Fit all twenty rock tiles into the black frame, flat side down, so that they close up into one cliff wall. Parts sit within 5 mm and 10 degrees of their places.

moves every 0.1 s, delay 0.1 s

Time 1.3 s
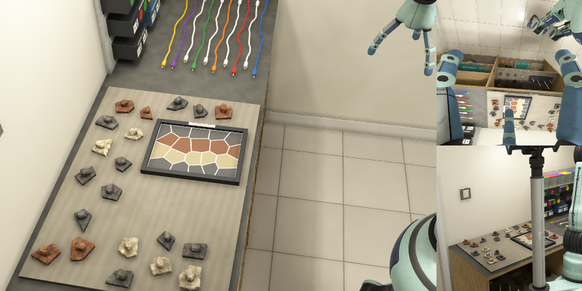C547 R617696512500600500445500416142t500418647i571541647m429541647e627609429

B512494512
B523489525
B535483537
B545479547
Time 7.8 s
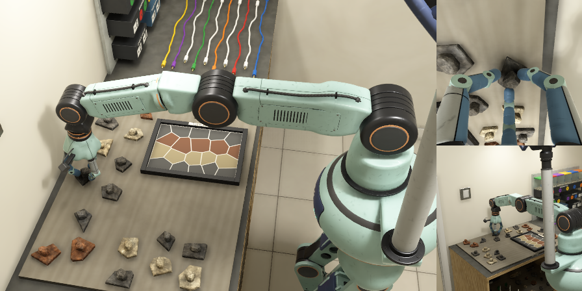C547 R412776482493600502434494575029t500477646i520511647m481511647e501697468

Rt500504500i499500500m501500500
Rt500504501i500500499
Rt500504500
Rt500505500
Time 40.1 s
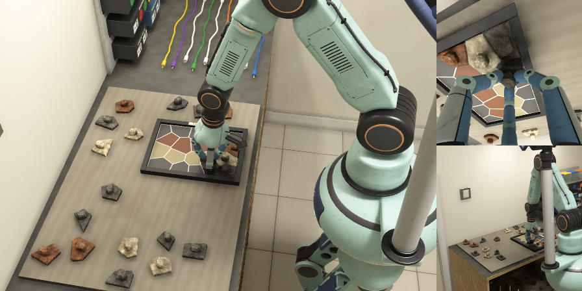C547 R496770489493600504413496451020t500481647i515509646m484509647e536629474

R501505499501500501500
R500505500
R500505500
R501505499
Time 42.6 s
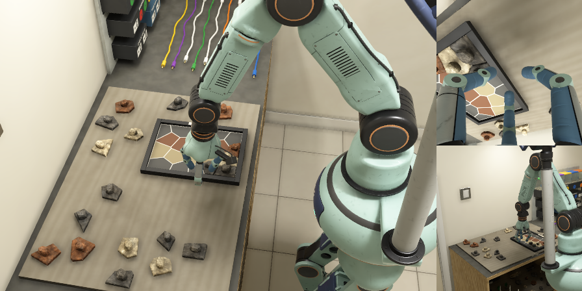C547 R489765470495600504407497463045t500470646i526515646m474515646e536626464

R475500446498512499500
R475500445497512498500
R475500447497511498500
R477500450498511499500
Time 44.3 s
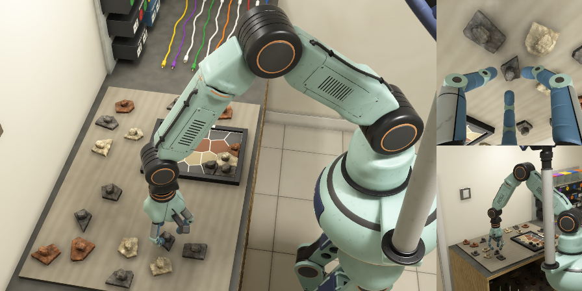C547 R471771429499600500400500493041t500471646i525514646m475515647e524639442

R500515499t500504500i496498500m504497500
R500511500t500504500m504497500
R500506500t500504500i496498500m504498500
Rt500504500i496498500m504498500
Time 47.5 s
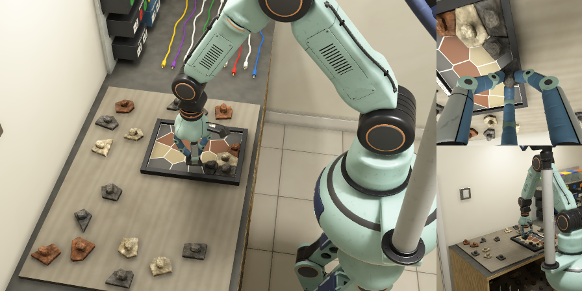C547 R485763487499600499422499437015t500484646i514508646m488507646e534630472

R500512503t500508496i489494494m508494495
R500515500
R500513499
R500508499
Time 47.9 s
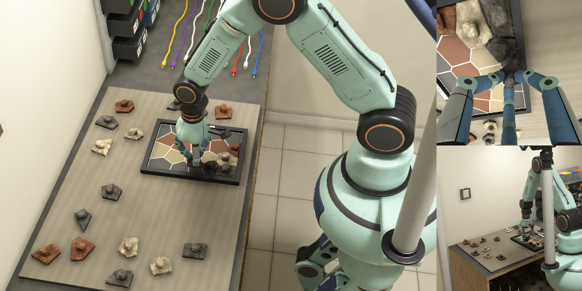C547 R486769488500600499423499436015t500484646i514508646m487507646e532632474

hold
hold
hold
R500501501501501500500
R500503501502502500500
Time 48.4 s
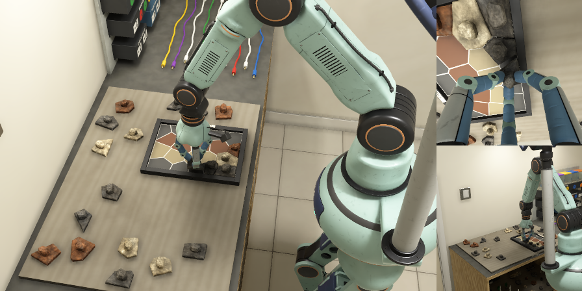C547 R486770488500600499423499436015t500484646i514508646m487507646e530634474

R500504501501503501500i490493494m509495496
R500505501
R500505501
R500505500
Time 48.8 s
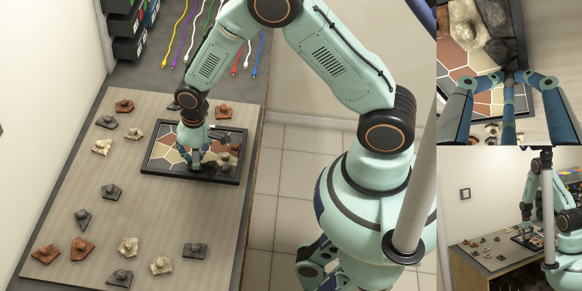C547 R486772489499600500421499439015t500484646i514508646m487507646e530634474

R501504499
R502504498
R503503497
R502502498
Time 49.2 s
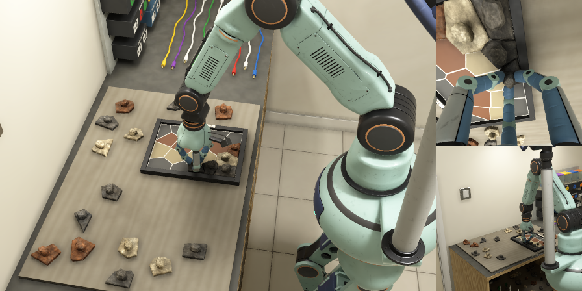C547 R486774488499600501421499439015t500484646i514508646m487507646e529635474

R501502500
hold
hold
Rm509496496
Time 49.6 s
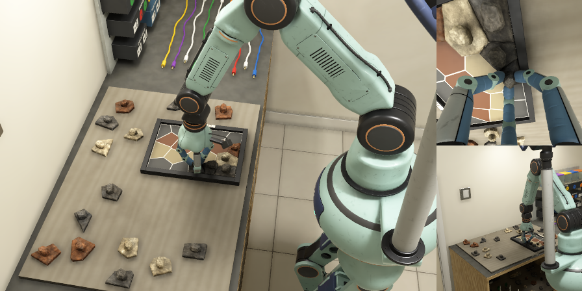C547 R486774488499600501421499439015t500484646i514508646m487507646e528636474

R500501500t500504498i495497497m504498498
Rt500499500i501500500m499500500
Rt500497500i502501500m498501500
Rt500496500i504502500m496502500
R500497500t500488500i510506500m488507500
R500492500i511506500m486509500
R500483500i508504500m490507500
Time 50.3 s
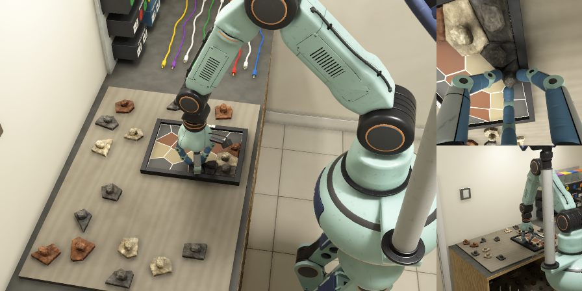C547 R486773488499600500421499439030t500476646i520512646m480510646e528636474

R498477499m496503500
R490482496500504499500
R480490493500508499500t500499501i500500501
R465496488500513500500
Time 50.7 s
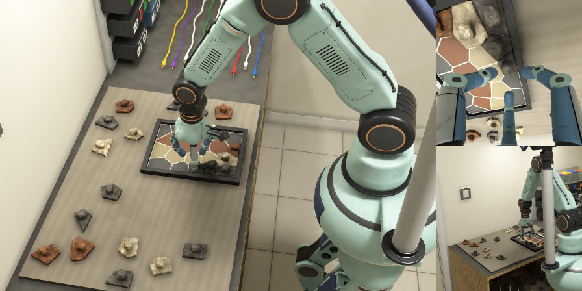C547 R484766487499600501419500442044t500471646i526515646m473515646e532631472

R453499483500517500500
R447500481500520500500
R444500481500521500500
R444500480500521500500
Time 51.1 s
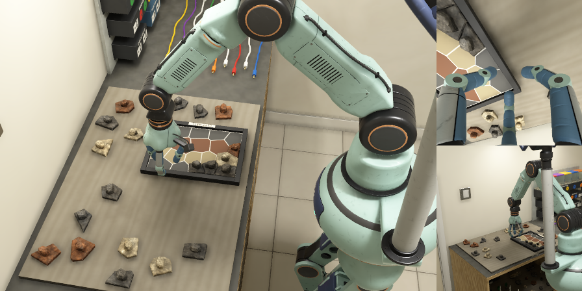C547 R463765480500600501406500465044t500470647i526515647m474515646e524638469

R445500480500521501500
R446500481500520501500
R449501482500519501500
R460502486500515501500
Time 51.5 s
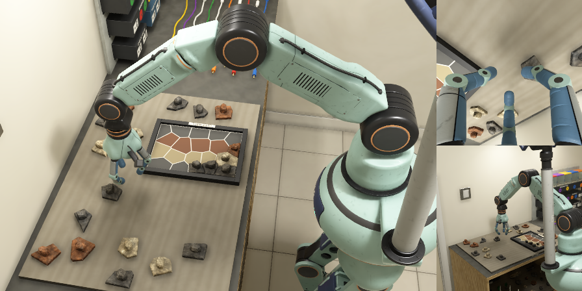C547 R440765471501600501400501495044t500470647i526515647m474515646e513653464

R473503491500511501500
R486507496
R495511498499502501500
R498509500
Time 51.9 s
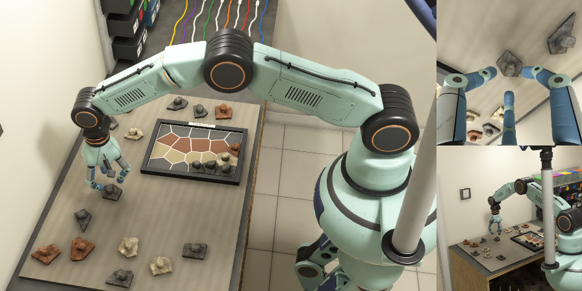C547 R429767468501600501400501509044t500470647i526515647m474515646e507665462

R500506501
hold
R500501500
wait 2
R500504499t500506500i495497500m504498501
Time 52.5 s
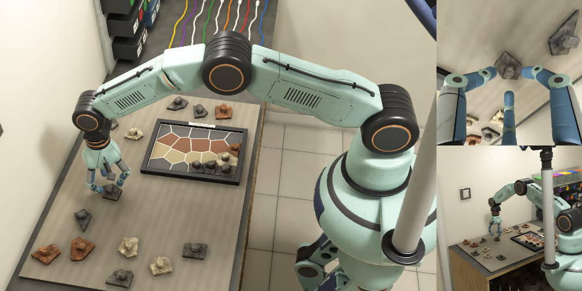C547 R429770468500600500400500509044t500470647i526515647m474515646e506667462

R501508499
R501513499t500506500i495497500m504498500
R500515500500500501500t500506500i495497500m505497500
R500512500t500506500i495497500m505497500
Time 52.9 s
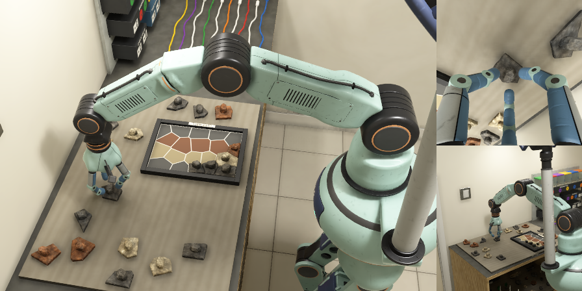C547 R429773468500600500400500509035t500475647i522512647m477513647e506669462

R500506500t500506500i495497500m505497500
R500502500t500506500i495497500m505497500
Rt500506500i495497500m505497500
R500501500t500502499i498499499m502499499
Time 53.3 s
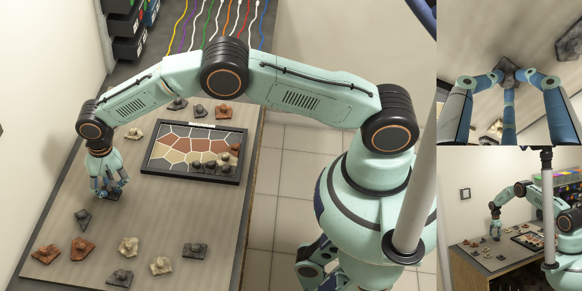C547 R429776468499600500400499509023t500482647i517509647m481511647e505670462

Rt500506497i492496496m508496496
Rt500510494i486492492m514492492
Rt500514493i482490490m518490490
hold
Rt500512494
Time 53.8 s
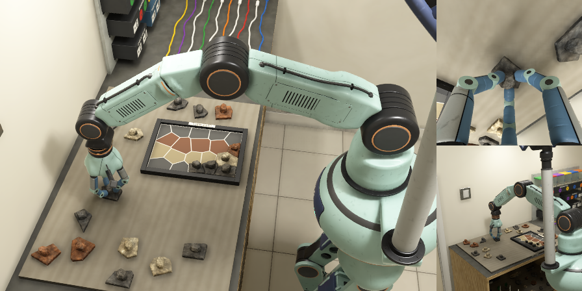C547 R429776468499600500400499509019t500484646i515509646m483510646e505670462

Rm516491491
hold
R500499500
R500496500
R500489500
R500478500
R501470501501499500500
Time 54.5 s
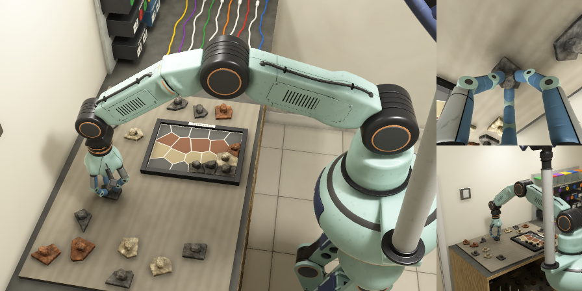C547 R429774468499600500400499509019t500484646i515509647m483510646e506669462

R507473504500496500500
R516482509500491500500
R529491517500483500500
R541497524500476499500
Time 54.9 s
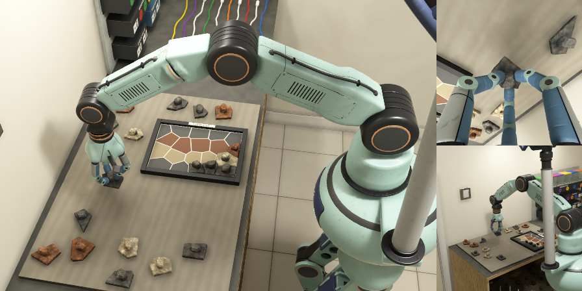C547 R433764469499600500400499502019t500484646i515509647m483510646e510659463

R550500530500471499500
R555500532500468500500
R554499531500468500500
R555499532500468499500
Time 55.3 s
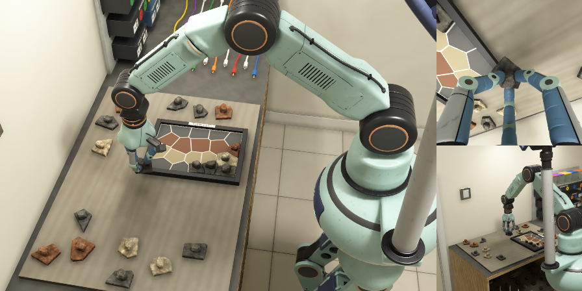C547 R453763481498600500407499462019t500484646i515509647m483510646e520644469

R554500532500468499500
R554500532500467499500
R554500532500468499500
R554500531500468500500
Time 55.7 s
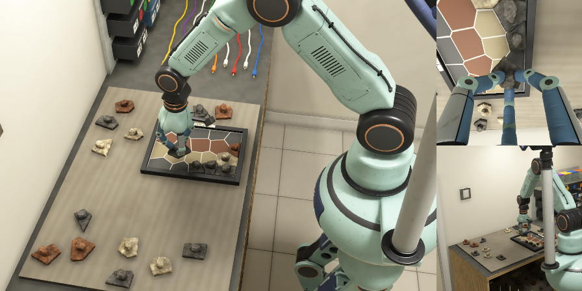C547 R477763495499600499436499423019t500484646i515509647m483510646e531634476

R554500532500467500500
R552499531501468499500
R546500528501472499500
R538500522500477499500
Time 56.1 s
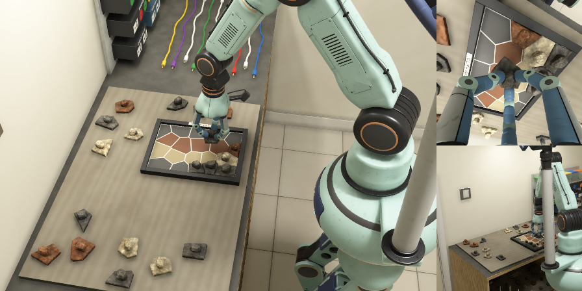C547 R501763509499600499479499402019t500484646i515509647m483510646e542627484

R524502514500485500500
R511506507501493500500
R504512503
R501516500
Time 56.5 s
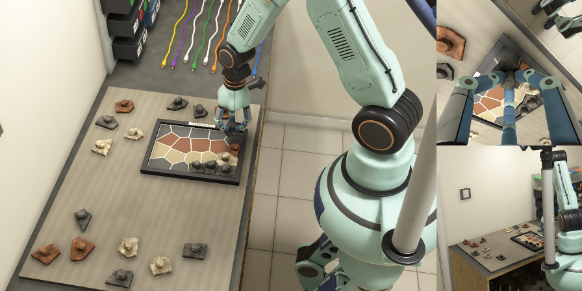C547 R512764516498600499503499400019t500484646i515509647m483510646e546626488

R500513500500500499500
R499508500
R499503500
hold
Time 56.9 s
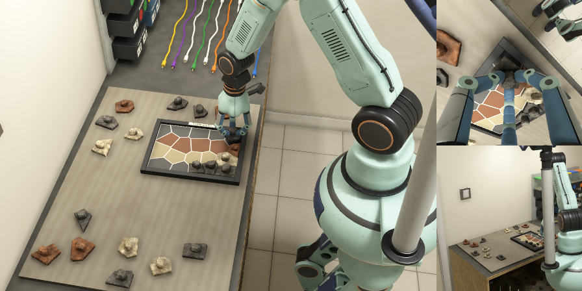C547 R513770516500600499503499400019t500484646i515509647m483510646e543629490

R500500500
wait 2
R500502500501500500500
R500504501
R500505501501500500500
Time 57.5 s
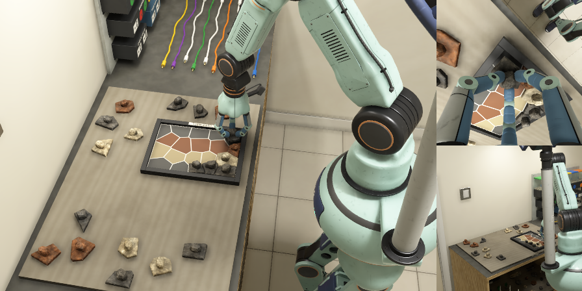C547 R513771516500600500503500400019t500484646i515509647m483510646e542630490

R500505501
R501505500
R501504500
R502504500
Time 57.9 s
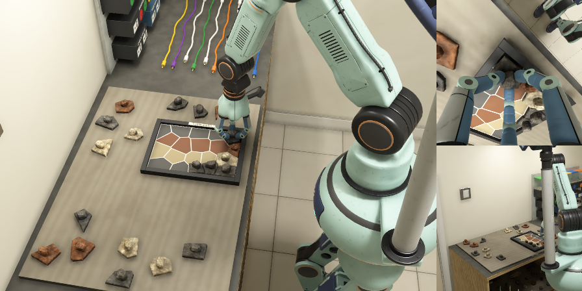C547 R513773516500600501503501400019t500484646i515509647m483510646e541631491

R503504500
R503503500
hold
R500501499
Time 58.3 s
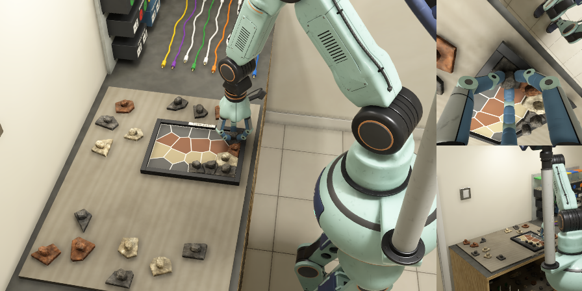C547 R514774516500600501503501400019t500484646i515509646m483510646e540632492

Ri484489490m516491492
R500500500
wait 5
Rt500510495i486491492m513492493
R500501500t500504498i494496497m506497497
Rt500499500i501500500m499500500
Rt500497500i502501500m498502500
R500497500t500496500i504502500m496502500
R500492500t500487500i511507500m489506500
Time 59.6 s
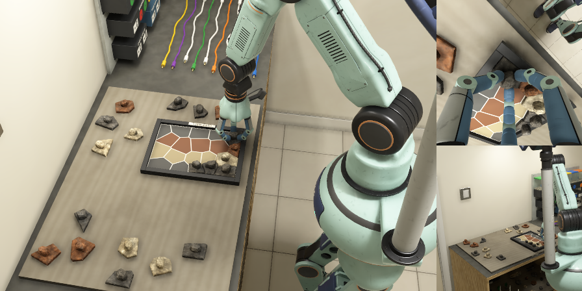C547 R514774516500600501503501400022t500482647i516509646m482510646e540632492

R500484500m491505500
R498478500500501500500t500492500i507505500m495503500
R490481501500503500500
R478488502500506500500
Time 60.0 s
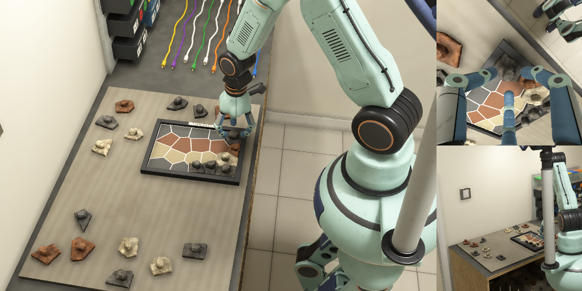C547 R513768516500600501502501400044t500470647i526515646m473515646e544628489

R463496503500511500500
R450499503500515500500
R443500504500517500500
R441500504500517500500
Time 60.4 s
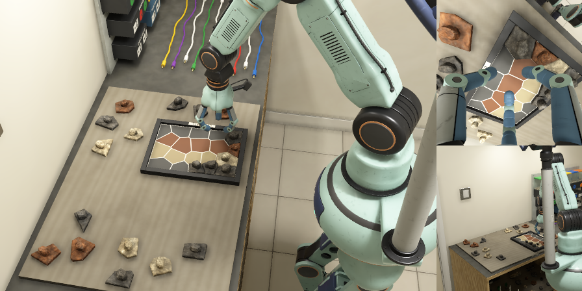C547 R498765517500600501487501401044t500470647i526515646m474515646e539631488

R439501504500517501500
R440501504500517501500
R441500504500518501500
R440500504500518501500
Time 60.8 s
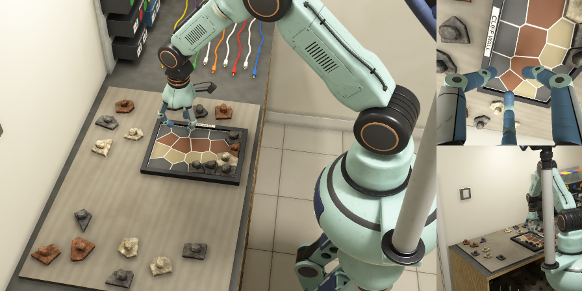C547 R472765519501600501462501408044t500470647i526515646m474515646e528642488

R442500504500517501500
R447501504501515501500
R458501503501512501500
R470503502500509501500
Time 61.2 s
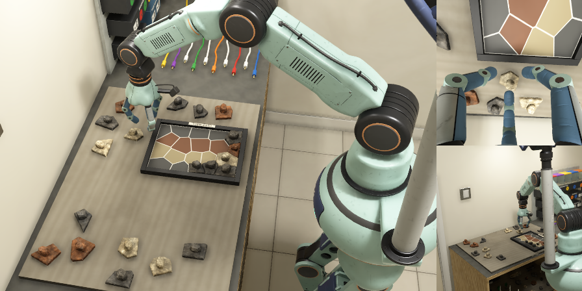C547 R448765521501600501440501420044t500470647i526515646m474515646e516660489

R484507502
R494511501500502501500
R498509501
R499506500
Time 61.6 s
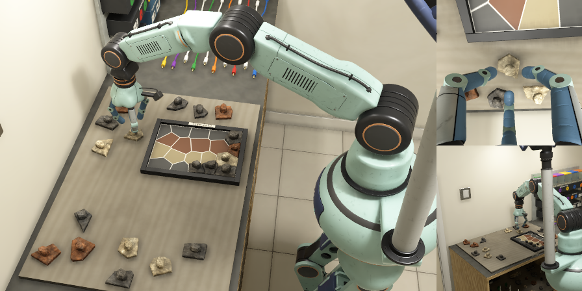C547 R439768522501600501433501426044t500470647i526515646m474515646e512670489

R500503500
hold
hold
hold
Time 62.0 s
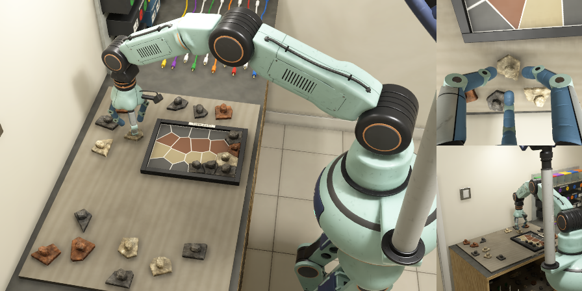C547 R439770522500600501433501426044t500470647i526515646m474515646e512671489

R501504500t500505500i496498500m504498500
R501508500500500501500
R501513500t500505500i496498500m504498500
R500515500t500505500i496497500m504498500
R500512500t500505500i496497500m504498500
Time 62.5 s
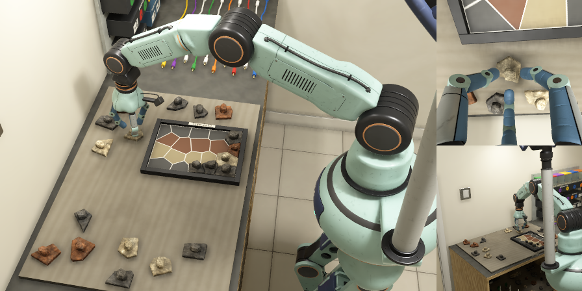C547 R440773522499600501433500426036t500475647i523514646m477513646e511671490

R500506500t500505500i496497500m504498500
R500502500t500505500i496498500m504498500
Rt500505500i496498500m504498500
Rt500505500i496498500m504498500
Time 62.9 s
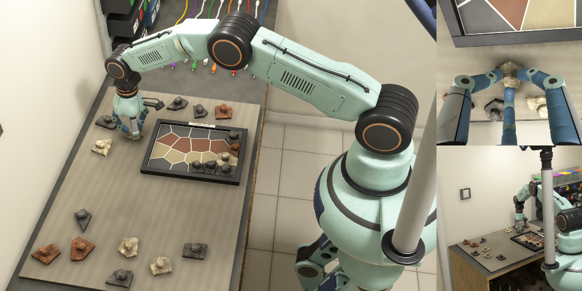C547 R440776522499600501433500426026t500480647i519511647m481511646e511674490

Rt500505500i496498500m504497500
Rt500502499i497498499m503498499
Rt500507496i491495495m509495495
Rt500511493i485491491m515491491
Rt500513493i484491490m516491490
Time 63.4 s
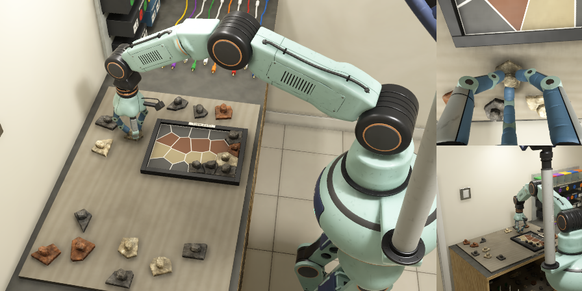C547 R440776522499600501433500426020t500483647i517509647m484509647e511674490

Ri484491491m515492491
Rm515492492
R500499500
R500495500
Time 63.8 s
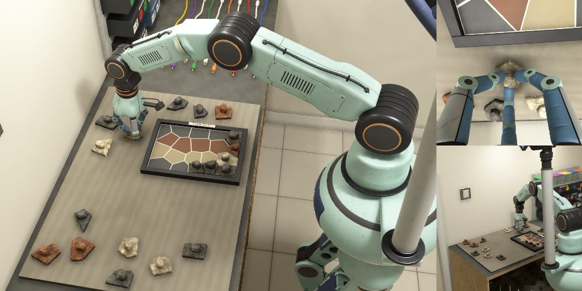C547 R440776522499600501433500426018t500484646i516509646m485508646e511674490

R500489500
R500477500
R502469499
R510473496500497500500
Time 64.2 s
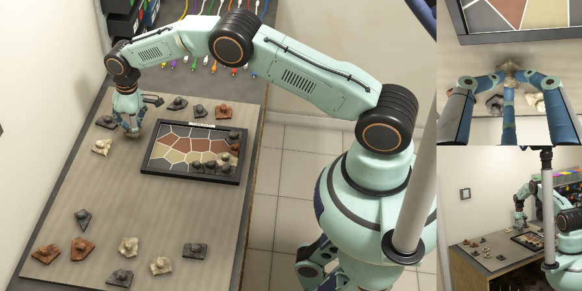C547 R439771522499600501433500426018t500484646i516509646m484508646e512670489

R519484492499494500500
R534493486499489499500
R549497480500484499500
R557499476500482500500
